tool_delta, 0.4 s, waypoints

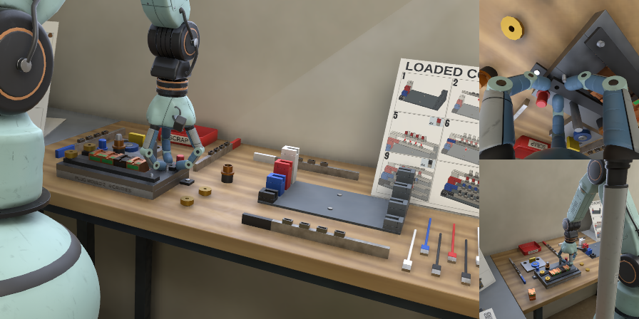R -115 351 999, 0 100 1, -97 -1 23, 23, tips 0 -22 132, 17 7 132, -16 7 132. Base. Camera 381, 2 31 95, 100 -7 0

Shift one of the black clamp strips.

R500501502500500500505t500497500i503502500m497502500
